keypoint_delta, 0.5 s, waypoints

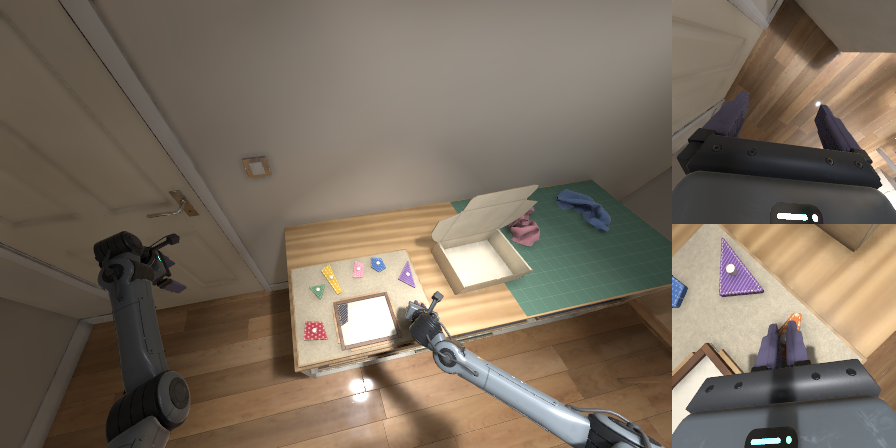R 306 849 251, 26 79 55, 91 0 -42, 13. L -521 679 295, 1 100 10, 63 7 -77, 94. Camera 898, 0 80 60, 100 0 0

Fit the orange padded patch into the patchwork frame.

R498471499499500500492500505 L500500500
